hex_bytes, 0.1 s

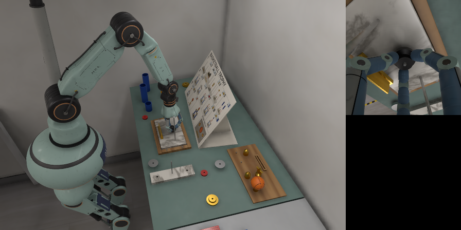R -47 956 984, 2 100 -5, 65 -5 -76, 25, tips 0 -17 146, 19 11 147, -19 11 147. Base. Camera 1010, -3 66 75, 100 4 0

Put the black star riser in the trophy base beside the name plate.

7FF7FF816800800800EE4800800800800800800800800800800800800
